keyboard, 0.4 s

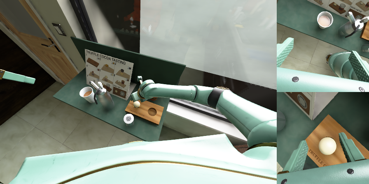R -14 533 330, -31 88 35, 84 8 53, 62. L -428 235 227, 11 89 43, 97 -1 -25, 110. Base. Head -6 55. Camera 661, 0 82 57, 100 0 0

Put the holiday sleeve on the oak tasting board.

R> d74 r3 w35 i1 e17 l1
